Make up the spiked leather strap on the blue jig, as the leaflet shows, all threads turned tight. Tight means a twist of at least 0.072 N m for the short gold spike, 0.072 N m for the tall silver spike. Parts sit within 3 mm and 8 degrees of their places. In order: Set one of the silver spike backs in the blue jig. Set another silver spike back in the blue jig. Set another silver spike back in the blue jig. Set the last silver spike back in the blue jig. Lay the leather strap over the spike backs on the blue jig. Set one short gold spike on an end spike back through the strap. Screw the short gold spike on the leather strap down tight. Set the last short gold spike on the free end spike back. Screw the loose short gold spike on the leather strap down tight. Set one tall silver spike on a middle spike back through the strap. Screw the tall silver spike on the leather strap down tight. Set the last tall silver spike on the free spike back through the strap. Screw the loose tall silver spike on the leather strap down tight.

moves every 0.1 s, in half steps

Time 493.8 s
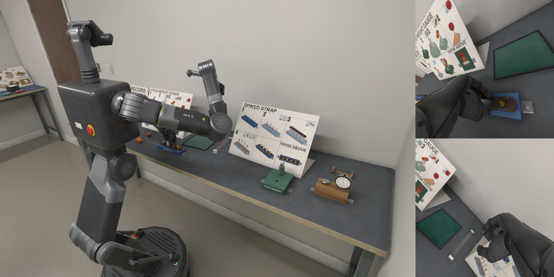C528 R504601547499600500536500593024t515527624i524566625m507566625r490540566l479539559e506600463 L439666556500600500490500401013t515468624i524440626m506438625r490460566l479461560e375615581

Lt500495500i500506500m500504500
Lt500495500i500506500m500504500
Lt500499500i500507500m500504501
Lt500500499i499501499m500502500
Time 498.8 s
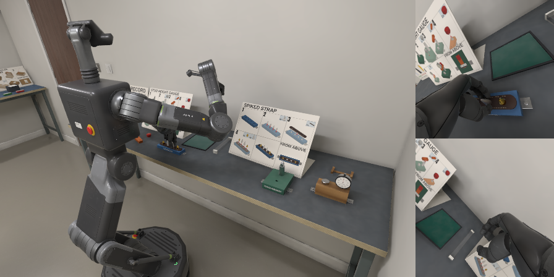C528 R504601547499600500536500593024t515527624i524566625m507566625r490540566l479539559e506600463 L439666556500600500481500402011t515466624i524440625m506441625r490460566l479461560e373615582

Lt500496500i500504500m500499500
Lt500501500i500504500
Li500504500m500499499
Lt500497499i500500499m500503499
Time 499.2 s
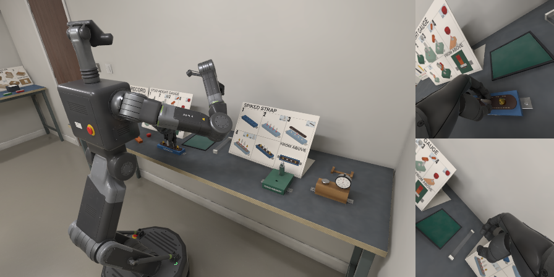C528 R504601547499600500536500593024t515527624i524566625m507566625r490540566l479539559e506600463 L439666556500600500481500402010t515467624i524443626m506440625r490460566l479461560e374615582

Lt500492498i499502499m500505499r500500498l500500498
L496498499500508500500t500494499i499501499m500503499r500500497
L496498499500520500500t500495499m500503499l501500497e495484513
L498500500500538500500t500494498i500503499r500500497
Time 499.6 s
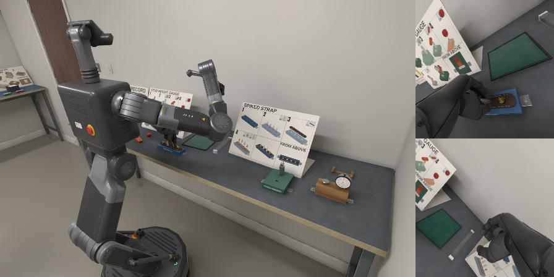C528 R504601547499600500536500593024t515527624i524566625m507566625r490540566l479539559e506600463 L438666556500600500473500404008t515464624i523442625m506441625r490460563l479461557e373614583

L498500500500558500500m500504498r500500497l501499497
L496500501500580500500e455452549
L496500501500598500500t499493498i499503499r500500497l500500498
L498500500500610500500l500500498e436430555
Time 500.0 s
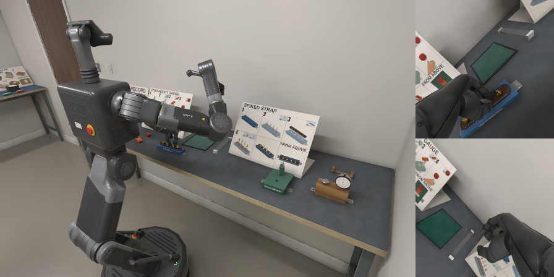C528 R504601547499600500536500593024t515527624i524566625m507566625r490540566l479539559e506600463 L438666556499600501426500433006t518464624i524443625m506443624r491460560l479461554e365605592

L498500498498614500500t497491498i499504499m500503499r500499497
L498500498498614500500l500499498e454418541
L496500499498614500500
L496500499498604500500t495492497r499499499e510398518
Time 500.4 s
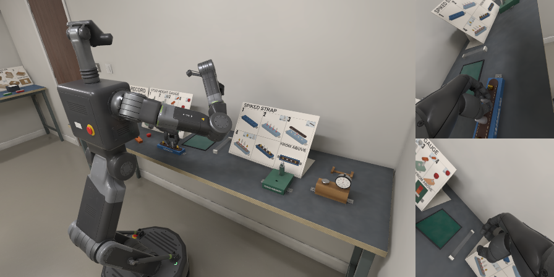C528 R504601547499600500536500593024t515527624i524566625m507566625r490540566l479539559e506600463 L438666556499600501400499503005t519463624i524443625m506442624r491459557l479460552e356589600

L497500497498586498500
L500500498498558498500t493493497r499499499l500499499
hold
L498500500500508500500
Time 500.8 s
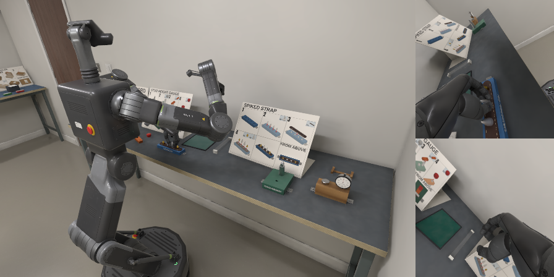C528 R504601547499600500536500593024t515527624i524566625m507566625r490540566l479539559e506600463 L438666556500600500407499536004t519463624i523445625m506442624r490458556l478459551e362574600

L498500500
hold
Lt494495498i500501499m500503499r500499499
Lt498498500i500501500m500501500r500499500
L498500500500498500500t500501500i500499500m500499500r500501500
Lt500501500i500499500m500498500r500501500
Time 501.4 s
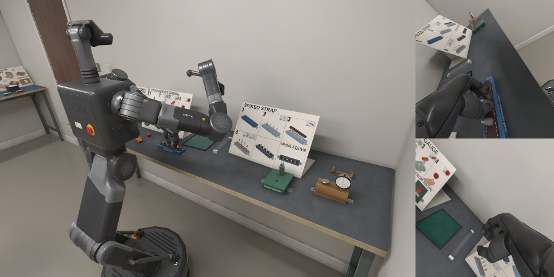C528 R504601547499600500536500593024t515527624i524566625m507566625r490540566l479539559e506600463 L438666556499600500406499535005t521463624i524444625m506442625r490458556l478459551e362573600

L498500498500496500500t499502500i500498500m500497500
L498498498500488500500t499503500i500497500m500497500
L498498498500476500500t498506500i500493500m500495500r500500502l500501501
L498496498500456500500t496506500r500501504l501502503e466562503
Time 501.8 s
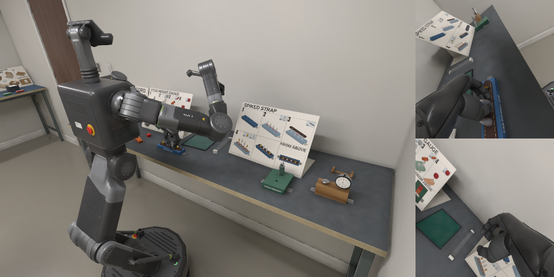C528 R504601547499600500536500593024t515527624i524566625m507566625r490540566l479539559e506600463 L438667556499600500404499528013t520467624i524440625m506438625r490458557l478459551e359578601

L498496500500434500500i500495501l501502505
L498496500502412498500m500499501r500501506e482594485
L500496500502398498500t498501500
L500496500502392498500i500499500r500500504l500500502e534582466
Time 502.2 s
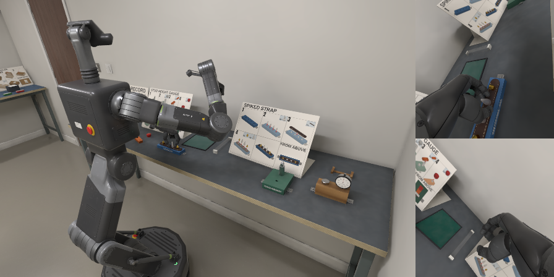C528 R504601547499600500536500593024t515527624i524566625m507566625r490540566l479539559e506600463 L438666556499600500403499475021t516471624i524435626m506435625r490460563l479461556e356594598

L500498500502390500500r500500502
L500498500502390500500r500500502l500500502e569568448
L500498498502394500500
L500498498502410500500l500500502
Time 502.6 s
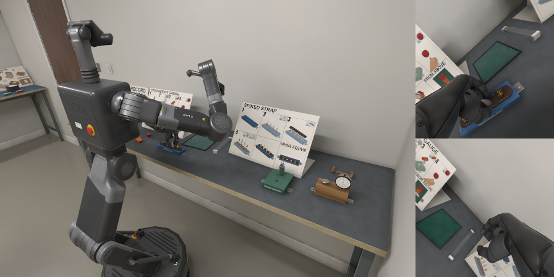C528 R504601547499600500536500593024t515527624i524566625m507566625r490540566l479539559e506600463 L438666556500600499444500417022t515471624i524435625m506435626r490460566l478461558e366608589

L497498497502430502500e547538453
L496500499502458502500
hold
hold
